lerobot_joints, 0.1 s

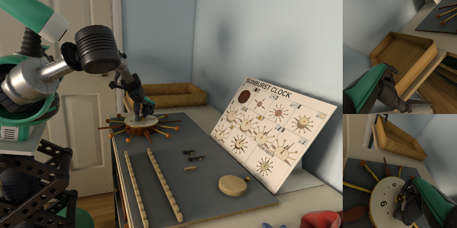R joints 136 31 -127 117 80 -31 44, 482 7 56, 0 0 -100, 66 75 0, 10, tips 18 29 107, 18 64 108, 6 45 63, -10 42 56, -22 41 51. L joints 137 104 -113 105 93 -65 -15, 463 493 96, -1 0 -100, -97 26 1, 62, tips 15 6 124, 15 -99 125, 6 -43 74, -10 -40 66, -22 -39 60. Torso joints 162. Base. Camera 291 -984 457, 30 89 -34, 95 -30 3
{"right_j1.pos": 135.8, "right_j2.pos": 31.5, "right_j3.pos": -127.1, "right_j4.pos": 117.1, "right_j5.pos": 80.1, "right_j6.pos": -31.0, "right_j7.pos": 43.8, "right_grip.pos": 11, "right_thumb_x.pos": 17.9, "right_thumb_y.pos": 29.1, "right_thumb_z.pos": 106.6, "right_index_x.pos": 18.3, "right_index_y.pos": 63.6, "right_index_z.pos": 108.2, "right_middle_x.pos": 6.5, "right_middle_y.pos": 44.8, "right_middle_z.pos": 63.3, "right_ring_x.pos": -9.8, "right_ring_y.pos": 42.1, "right_ring_z.pos": 56.5, "right_little_x.pos": -21.7, "right_little_y.pos": 40.9, "right_little_z.pos": 51.4, "left_j1.pos": 136.6, "left_j2.pos": 104.4, "left_j3.pos": -113.4, "left_j4.pos": 104.6, "left_j5.pos": 93.3, "left_j6.pos": -65.0, "left_j7.pos": -14.9, "left_grip.pos": 65, "left_thumb_x.pos": 14.8, "left_thumb_y.pos": 5.9, "left_thumb_z.pos": 124.1, "left_index_x.pos": 15.1, "left_index_y.pos": -98.6, "left_index_z.pos": 124.9, "left_middle_x.pos": 6.5, "left_middle_y.pos": -43.5, "left_middle_z.pos": 74.3, "left_ring_x.pos": -10.1, "left_ring_y.pos": -40.1, "left_ring_z.pos": 65.8, "left_little_x.pos": -21.7, "left_little_y.pos": -38.8, "left_little_z.pos": 59.6, "t1.pos": 161.7, "forward.pos": 0.0, "left.pos": 0.0, "turn_left.pos": 0.0}

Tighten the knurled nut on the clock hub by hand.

{"right_j1.pos": 130.8, "right_j2.pos": 31.4, "right_j3.pos": -120.5, "right_j4.pos": 120.1, "right_j5.pos": 65.3, "right_j6.pos": -47.2, "right_j7.pos": 71.7, "right_grip.pos": 0, "right_thumb_x.pos": 17.4, "right_thumb_y.pos": 34.7, "right_thumb_z.pos": 103.8, "right_index_x.pos": 19.4, "right_index_y.pos": 53.6, "right_index_z.pos": 103.9, "right_middle_x.pos": 6.5, "right_middle_y.pos": 44.8, "right_middle_z.pos": 63.3, "right_ring_x.pos": -9.9, "right_ring_y.pos": 42.2, "right_ring_z.pos": 56.1, "right_little_x.pos": -21.0, "right_little_y.pos": 40.1, "right_little_z.pos": 52.1, "left_j1.pos": 136.6, "left_j2.pos": 104.4, "left_j3.pos": -113.5, "left_j4.pos": 104.6, "left_j5.pos": 93.3, "left_j6.pos": -64.9, "left_j7.pos": -14.8, "left_grip.pos": 65, "left_thumb_x.pos": 15.4, "left_thumb_y.pos": 5.2, "left_thumb_z.pos": 124.3, "left_index_x.pos": 15.2, "left_index_y.pos": -98.8, "left_index_z.pos": 124.8, "left_middle_x.pos": 5.7, "left_middle_y.pos": -43.6, "left_middle_z.pos": 74.6, "left_ring_x.pos": -10.1, "left_ring_y.pos": -40.0, "left_ring_z.pos": 65.8, "left_little_x.pos": -21.5, "left_little_y.pos": -38.8, "left_little_z.pos": 59.5, "t1.pos": 161.9, "forward.pos": 0.0, "left.pos": 0.0, "turn_left.pos": 0.0}
